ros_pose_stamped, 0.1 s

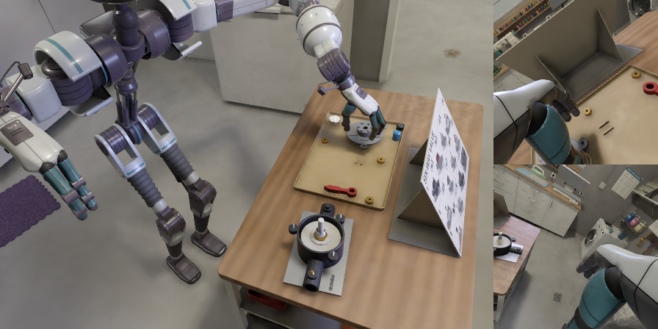R 496 -455 1293, 0 0 -100, 100 0 0, 119, tips 21 -14 152, 30 130 154, 6 130 155. L 681 414 906, -1 0 -100, -99 -17 1, 70, tips 21 -13 154, 34 -103 155, 10 -103 154. Base. Camera 1124 -569 1795, -52 49 -69, 76 64 -12
right_pose: {position: {x: 0.4959, y: -0.4549, z: 1.2933}, orientation: {x: 0.707, y: 0.707, z: 0.001, w: 0.000}}
right_gripper: {position: 0.1190}
right_thumb: {thumb_x: 0.0213, thumb_y: -0.0136, thumb_z: 0.1519}
right_index: {index_x: 0.0299, index_y: 0.1296, index_z: 0.1536}
right_middle: {middle_x: 0.0058, middle_y: 0.1303, middle_z: 0.1545}
left_pose: {position: {x: 0.6807, y: 0.4141, z: 0.9060}, orientation: {x: 0.764, y: -0.645, z: -0.003, w: 0.004}}
left_gripper: {position: 0.0702}
left_thumb: {thumb_x: 0.0213, thumb_y: -0.0127, thumb_z: 0.1535}
left_index: {index_x: 0.0340, index_y: -0.1031, index_z: 0.1547}
left_middle: {middle_x: 0.0095, middle_y: -0.1034, middle_z: 0.1544}
base: {forward: 0.0000, left: 0.0000, turn_left: 0.000}

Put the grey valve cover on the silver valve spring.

right_pose: {position: {x: 0.4958, y: -0.4548, z: 1.2931}, orientation: {x: 0.707, y: 0.707, z: 0.000, w: 0.000}}
left_pose: {position: {x: 0.6683, y: 0.4667, z: 0.8955}, orientation: {x: 0.793, y: -0.609, z: -0.004, w: 0.001}}
left_gripper: {position: 0.0706}
left_thumb: {thumb_x: 0.0213, thumb_y: -0.0121, thumb_z: 0.1535}
left_index: {index_x: 0.0340, index_y: -0.1033, index_z: 0.1547}
left_middle: {middle_x: 0.0095, middle_y: -0.1036, middle_z: 0.1544}
